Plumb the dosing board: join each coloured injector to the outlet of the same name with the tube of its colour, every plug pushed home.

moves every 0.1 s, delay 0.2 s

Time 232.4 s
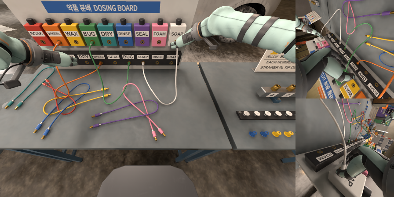C554 R541575381499559581406527480026t515518603i514558594m501556607e601535291 L428566333459560569409473469021t513489605i515453592m504458596e373531246 E500545

Rm500497499 Lm500496505
Lm500496504
Lm500498502
hold
R502493495500501500500t499487499i501497498m504480478 L504502498500498500500
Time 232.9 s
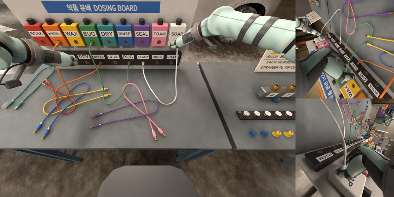C554 R541575381499559581406527480026t515518603i514558594m501556607e601536291 L428566333459560569409473469024t513489604i515453592m504453604e373531246 E500545

R501482489500502500500t498484496m505481455 L509509498500494500500
R502474477500506499500t498487495 L514514500500488501500
R501472462500510500500t499495494e512461478 L520517504500481501500
R506477453500513500500t500502493 L523520505500476500500
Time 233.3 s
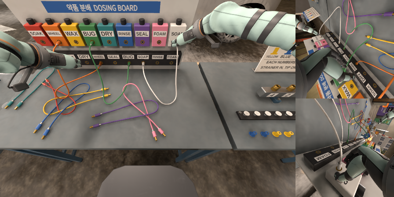C554 R541570378502559581405527482026t513507601i515555592m505536574e602533289 L430570333455560566411473464025t513489604i515453592m504451605e373533249 E500545

R516486451499514500500t500504493 L526522500500475500500
R527494453499514500500t500504495 L528524492501475500500
R536500459499514500500t500504497 L530525484501475501500
R541503463499514500500t500505499 L529525475500475501500
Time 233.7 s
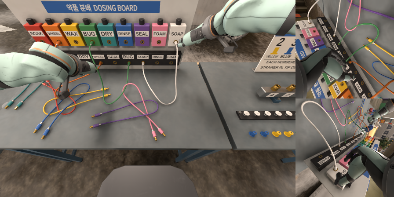C554 R546562359518558579404527501026t513508593i515555592m505537562e610517276 L439580334435560546429473435025t513489604i515453592m504451605e381543270 E500545

R543504465499514500500t500504499 L526523469500475500500
R542505467499513500500t501506500 L521523464501475500500e549477533
R539504470499512500500t501505500 L516524460500475500500e555462528
R533503475499510500500t501505500 L508525457500475500500e554464521
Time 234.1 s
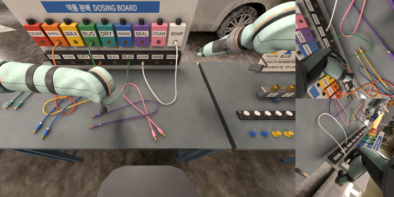C554 R564564343533559574406527521020t513513591i515555592m505537562e622517260 L450591321422560519458472414025t513489604i515453592m504451605e399545289 E500545

R526502480t501506500 L501527457500474499500e548479514
R516501487499502499500t501505500 L497528466500475499500e537495510
R505500494t500505500 L495527480500479499500e522509507
R499499498t500504500 L494525490499485499500e508518505
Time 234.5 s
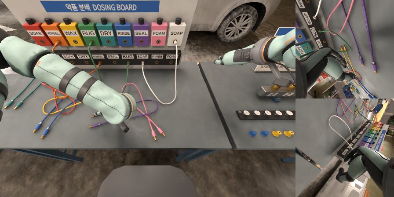C554 R577566333541559569409527531014t514520591i515555592m505537562e629522245 L453603303420559491492474404025t513489604i515453592m504451605e422532299 E500545

R498498500t500504500 L493519495499493499500
L494512497
Rt500503499 L497504498
Rt500503499
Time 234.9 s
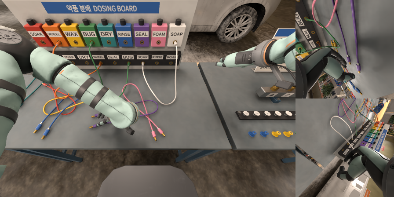C554 R578567332542560569409528531009t515525591i515555592m505537562e630522243 L451614299423559476509473404025t513489604i515453592m504451605e428537301 E500545

hold
Rt500502500
hold
Rt500502500
R498498499 L498499500
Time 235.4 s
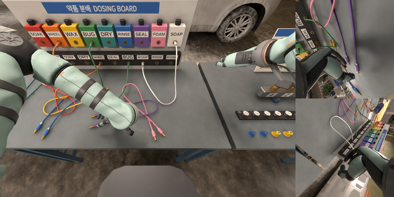C554 R578567333542560569409527531005t515528590i515555592m505537562e629522243 L450615299423559476509473404025t513489604i515453592m504451605e427538302 E500545

R498497499t500502500 L497499500
Rt500499499i500498499 L498499499
Rt500506496i501491496m500500499
Rt500501500i500496500m500499500
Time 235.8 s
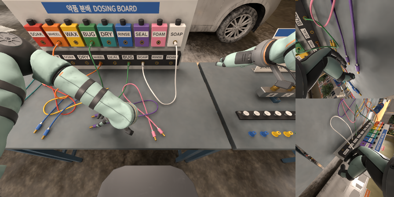C554 R578566333542560569409527531004t515530590i515555592m505537562e629522243 L450615299423559476509473404025t513489604i515453592m504451605e427538301 E500545

Rt500501501i500497501
Rt500501500i500497500
Rt500497501i500500501 L499499499
Rt501502499i501496499 L497501498
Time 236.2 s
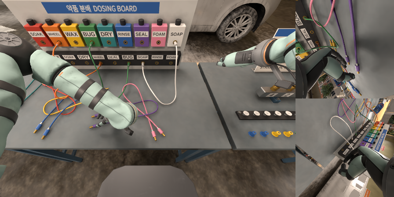C554 R578566333542560569409527531000t515532590i515549591m506536562e629522243 L450615299423559476509473404025t513489604i515453592m504451605e427538302 E500545

Rt501511494i502489494m500500498 L495505497
Rt500500501i500499500m500501500 L493509497500499499500
Ri499503502 L492513496
L492514496
Ri499502501 L493511497501500500500
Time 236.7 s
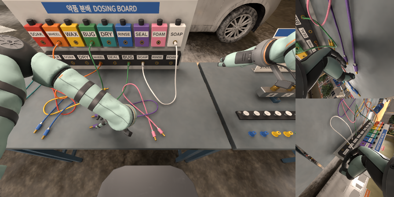C554 R578566333542560569409527531000t515535588i517544590m506536561e629522244 L448617298423559476509473404025t513489604i515453592m504451605e425540301 E500545

L495508498
L497505498
L498503498
hold
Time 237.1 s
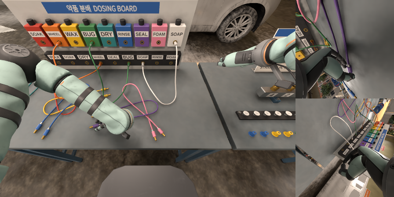C554 R578566333542560569409527531000t515532590i516547592m506537562e630522243 L446622297424560476510473404025t513489604i515453592m504451605e424545301 E500545

hold
Lt500493500
Lt500479500
Lt502470495
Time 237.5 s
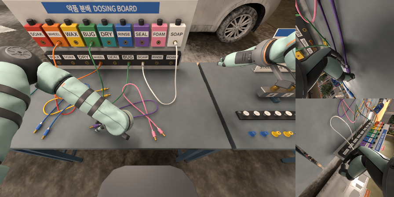C554 R578566333542560569409527531000t515532590i515548592m506537562e629522243 L445624297424560476510473404025t513489604i515453592m504451605e424546301 E500545

Lt503470493
Lt505468487
Lt505466482
Lt505467480m500505499
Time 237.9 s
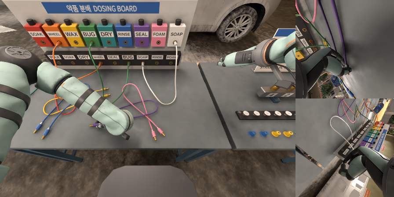C554 R578566333542560569409527531000t515532590i515548592m506537562e629522244 L445624297424560476510473404007t513470604i515450592m503449606e424546302 E500545

L498500500t505469481i501506498m500509497
L498500500m501512496
Lt503473484i501509497m501514495
hold
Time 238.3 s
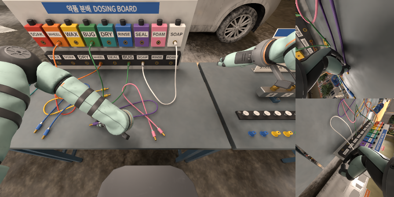C554 R578566333542560569409527531000t515532590i515548592m506537562e629522244 L445623297423560476509473404006t514463603i514445594m502446607e423545302 E500545

hold
L498489504e494496498
L499476510e490486496
L499466518
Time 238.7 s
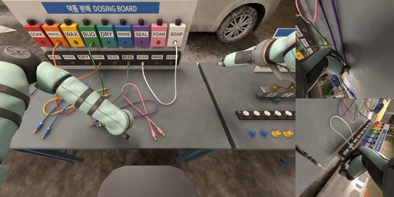C554 R578566333542560569409527531000t515532590i515548592m506537562e629522244 L445623297423560476509473404005t514464603i514446594m502446607e423545302 E500545

L499459525500501500500
R499499498 L500460527500507500500
L500464528500514500500e477493489
L499469527500519500500e472505488
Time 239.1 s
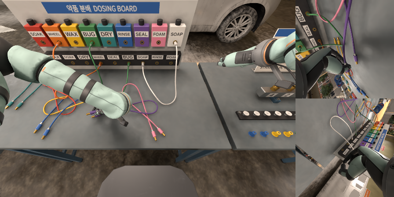C554 R578566333542559569409527531000t515532590i515548592m506537562e630522243 L445608307423560477507473404004t517463603i514446594m502448607e418536299 E500545

L499474524500522500500e471512488
L500477524501523500500e473518488
L500477526501523501500e474520487
L501478527500523501500
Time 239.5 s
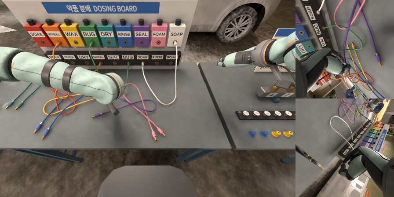C554 R578567333542560569409527531000t515532590i515548592m506537562e630522244 L446596318420561497483473405004t517463603i514445594m502448607e407536294 E500545

L502480527500523500500
L502482528501524500500
L503484529501524500500
L504486531500524500500
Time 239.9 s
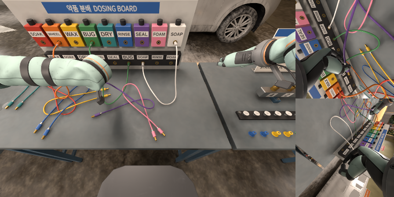C554 R578566333542560569409527531000t515532590i515548592m506537562e630522243 L447586333425560527448473419004t517463603i514445594m502448607e397543288 E500545

L504488532500524499500
L504493532500524499500
L504499532500524500500
L503509530500524499500
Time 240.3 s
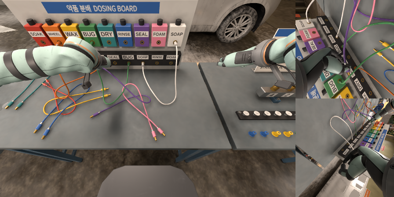C554 R578566333542560569409527531000t515532590i515548592m506537562e630522243 L449581348439560552423473442004t517463603i514445594m502448607e391546283 E500545

L502519527500524499500
L501527521500524499500
L500532515500524499500
L499534511500524499500
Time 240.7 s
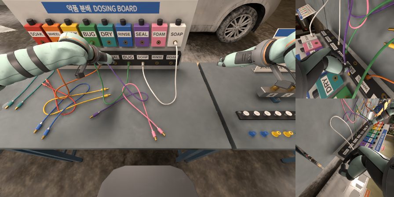C554 R578566333542560569409527531000t515532590i515548592m506537562e630522243 L451586362461560570408472473004t518463603i514445594m502448607e389550281 E500545

L498534511500523499500
L498529513501520499500
L499523515501516500500
L500514515500509501500
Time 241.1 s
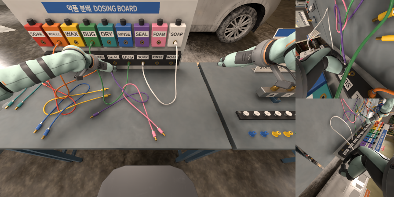C554 R578566332542559569409528531000t515532590i515548592m506537562e630522243 L451601368488561578404473506004t518463603i514445594m502448607e389557280 E500545

L500505513500504500500
L500501507
hold
hold
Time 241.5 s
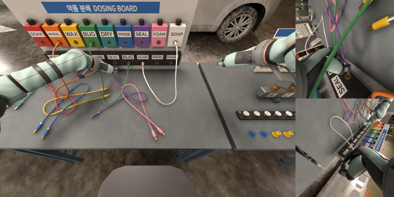C554 R578566332542560569409528531000t515532590i515548592m506537562e630522243 L451606374498561579405474517004t518463603i514445594m502448607e393563283 E500545

hold
hold
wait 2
L501498498
hold
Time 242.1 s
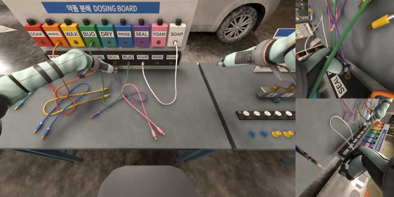C554 R578566332542560569409528531000t515532590i515548592m506537562e630522243 L451607375498561579405474517004t518463603i514445594m502448607e394563284 E500545

L500498499
hold
hold
hold
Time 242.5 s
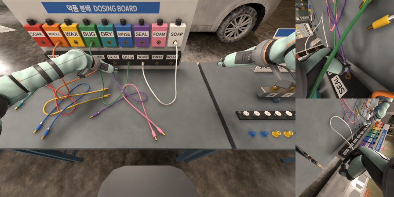C554 R578566332542560569409528531000t515532590i515548592m506537562e630522243 L451607375498561579405474517004t518463603i514445594m502448607e394563284 E500545

L500498501501504501500
L500497503501507501500
L500497505501508500500
L500498505501508500500
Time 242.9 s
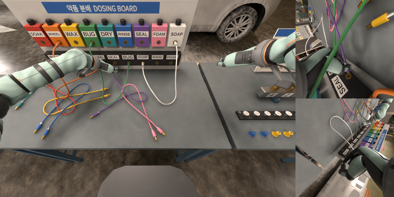C554 R578566332542560569409528531000t515532590i515548592m506537562e630522243 L452606375499560580406473519004t518463603i514445594m502448607e394564284 E500545

L500498504500505500500
L500498504500502500500
L500498503
L500498503
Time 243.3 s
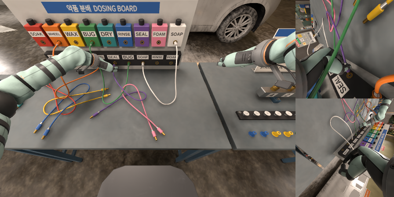C554 R578566332542560569409528531000t515532590i515548592m506537562e630522243 L452606378507559580408473529004t518463603i514445594m502448607e397566286 E500545

L500498503
L499499503
L499498502
hold
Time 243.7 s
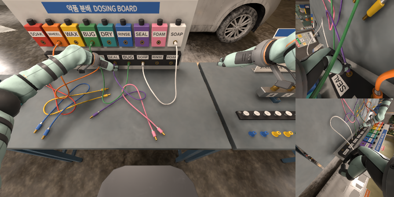C554 R578566333542559569409527531000t515532590i515548592m506537562e630522243 L452606380507559580408472529003t518463603i514445593m502449607e398566287 E500545

hold
hold
L499499503
L499500506
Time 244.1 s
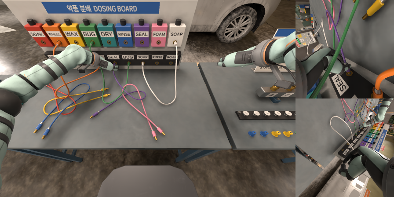C554 R578566333542559569409527531000t515532590i515548592m506537562e630522244 L452606380507559580408472529003t518463603i514445593m502449607e398567287 E500545

L498500507
L498500508t498474484
L497499507t497474484
L497500508t495474484i501507499
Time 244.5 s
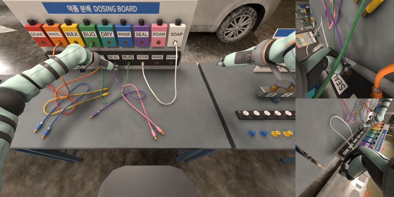C554 R578566333542559569409527531000t515532590i515548592m506537562e629522244 L452606382508559580408472529003t519462602i514445593m502449607e400567289 E500545

L496501511t494474484
L496501512t493474483
L496502513
L496502514
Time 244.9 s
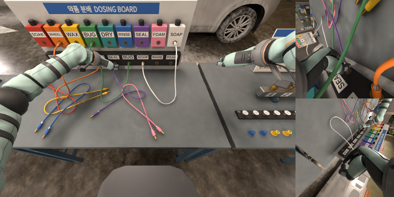C553 R578566333542559569409527531000t515532590i515548592m506537562e629522246 L451606384508559580409472530003t518461602i514443592m502447607e401568291 E500545

hold
hold
hold
L498501506
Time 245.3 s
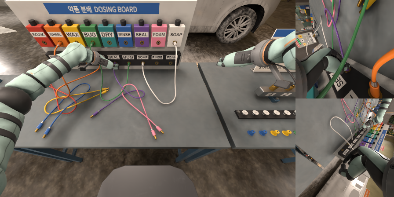C553 R578566333542559569409527531000t515532590i515548592m506537562e629522246 L451606386508559580409472530004t517460602i514442592m501446607e403568292 E500545

L499500502
L499499498e494495498
L499498495
L500498495
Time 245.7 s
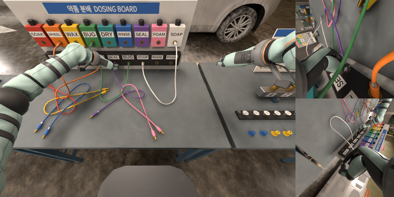C554 R578566333542560569409527531000t515532590i515548592m506537562e629522245 L451606384508559580408472529004t516460602i514442593m501446607e402568290 E500545

Lt500476484
Lt499476484
hold
Lt496493496i500501500m500500501
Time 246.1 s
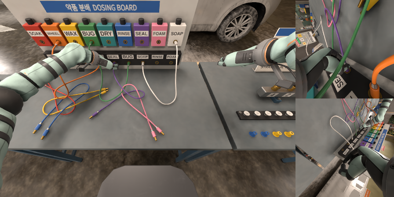C554 R578566332542560569409527531000t515532590i515548592m506537562e630522243 L451606382507559580408472529004t516461602i514442594m501446608e400566287 E500545

Lt495521501m500499500
Lt496523501i500501500m500501500
Lt499526501i500501500
Lm500502499
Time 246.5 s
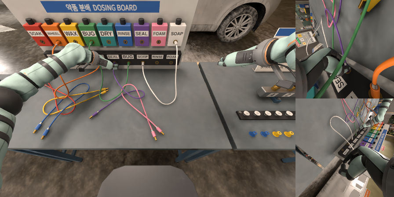C554 R578566332542560569409527531000t515532590i515548592m506537562e630522243 L451605382507559580408472529014t513469603i514442595m501445608e399566288 E500545

Lt501506500m500501499
Lt501499500
hold
hold
hold
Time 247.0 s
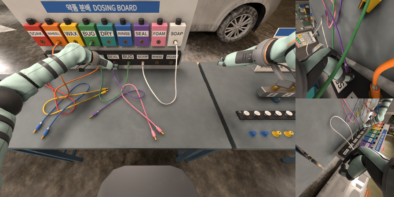C554 R578566332542560569409527531000t515532590i515548592m506537562e630522243 L451606382507559580408472529033t513489603i514442595m500445608e399566288 E500545

L499488495500496500500t499510498i501505497m504519479
L500478489500491500500t499511495m505519455
L500472485500484500500
L502471483500478500500t499502493
L504471481499476499500t500497493
